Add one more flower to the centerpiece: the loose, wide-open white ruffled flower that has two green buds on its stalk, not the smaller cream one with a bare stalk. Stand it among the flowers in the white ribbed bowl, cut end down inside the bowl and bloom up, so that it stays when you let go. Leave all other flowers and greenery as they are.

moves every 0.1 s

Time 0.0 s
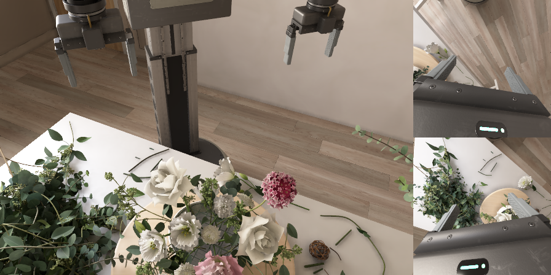C544 R448591388500600500595500532110e403514432 L566604431500600500595500532110e592523486

R500500500500500500493
R503502500499499500500
R507506500499497500490
R514513500497494500500
R523520500495490500493
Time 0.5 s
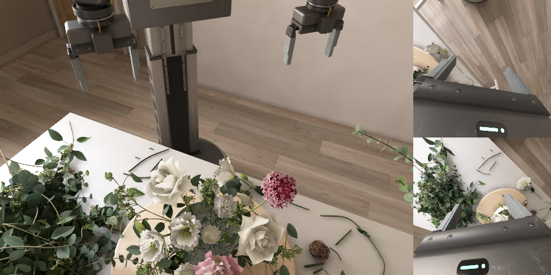C544 R451594388500600498593501536096e405515431 L566604431500600500595500532110e592523486

R531527500494486500500
R537532500493484500493
R540535500492483500500
R541536500491483500493e524522487
R542536500491482499500
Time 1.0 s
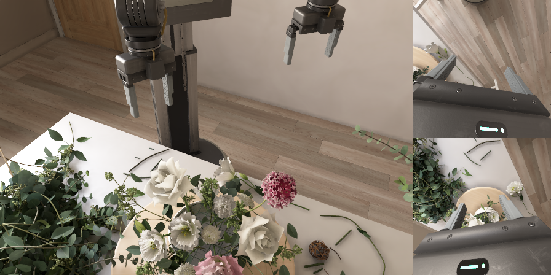C544 R472613388502599483577509563075e416524425 L566604431500600500595500532110e592523486

R542536500491482500492
R543536500491483500500
R543535501491483500493
R544535501491483500500
R544535500491483500495e539523500
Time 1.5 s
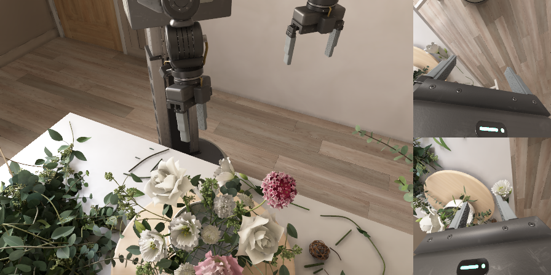C544 R496632388509595470554521582055e434536421 L566604431500600500595500532110e592523486

R544534500492484500500e539526502
R544533501492485501500e535534501
R544533502492485501500
R543532501491486501500e533538505
R538529501492487501500e529534507
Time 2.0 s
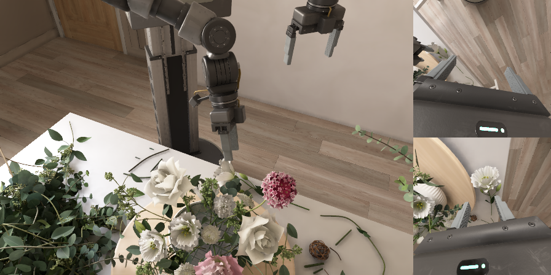C544 R519650388516590460530534589055e454553422 L566604431500600500595500532110e592523486

R533524501494489501500e525529508
R524516501495493501500e517522507
R515510501496496500500e511517504
R507505500498497500500e504510501
R502502499
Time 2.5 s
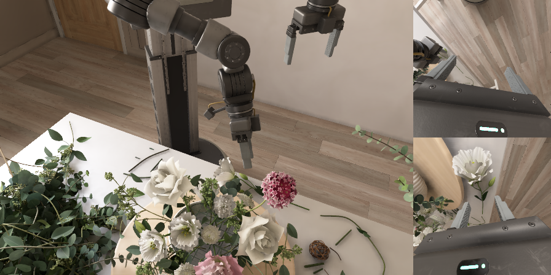C544 R528656388519588457520540590055e462564425 L566604431500600500595500532110e592523486

hold
R500500500
R500500500500500500462
R500503499499500500500
R498509496497499501500
R497516492495497502500
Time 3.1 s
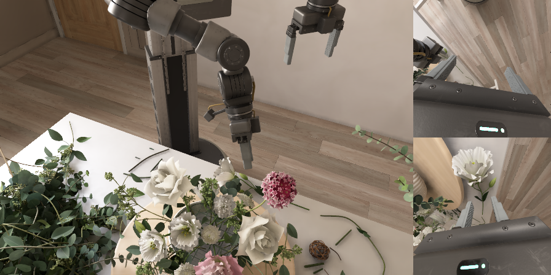C544 R528658388519587455519542589034e463566425 L566604431500600500595500532110e592523486

R497521489493496503500e502521500
R498521490494497502500e500523500
R498517492497499501500
R498513493
R499512494
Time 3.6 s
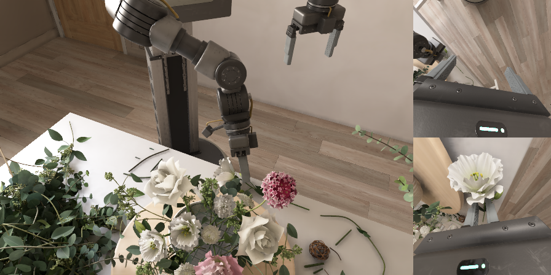C544 R527667383518584449514549586017e463575426 L566604430500600500595500532110e592523486

R499509494e499513500
R499507495e497514499
R499505497
hold
hold
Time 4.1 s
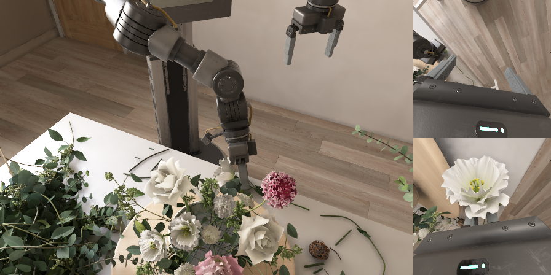C544 R527672380518584449514549586017e462580426 L566604430500600500595500532110e592523486

R500499501500500500483
hold
hold
hold
hold
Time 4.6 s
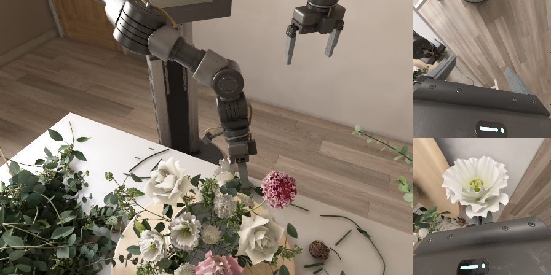C544 R527671381518584449514549586003e462580426 L566604431500600500595500532110e592523486

hold
R500496500
R499490500499499500500
R498484500498498500500
R498481500496496500500
R496479500493492500500
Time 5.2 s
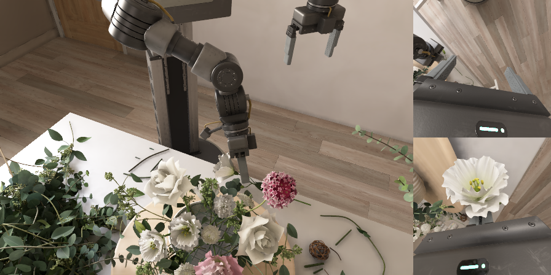C544 R526666381520583447511552585003e460576424 L566604431500600500595500532110e592523486

R494479500490490501500
R492482499489488501500
R491483499487487501500
R489485497486488501500e480491491
R489484496486488501500e476495490
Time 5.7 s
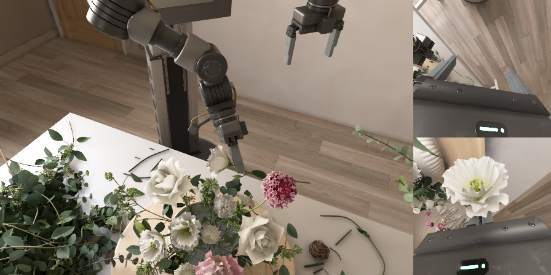C544 R522656380531570436492569572003e451568419 L566604431500600500595500532110e592523486

R489485496485489501500e476500490
R488484495484490502500e478499492
R488484495484491503500e479500493
R489482495483492503500e479502492
R489483496483494504500e483502496 L500500501
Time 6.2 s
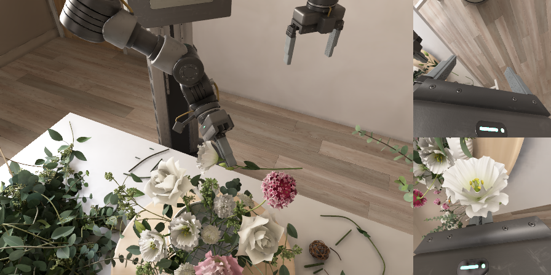C544 R516647378540552425477585547003e439567416 L566604431500600500595500532110e592523486

R488481496482495505500e487498498
R489480498483495506500e492493498
R489478498483496507500
R489477498483498509500
R490476499484499510500
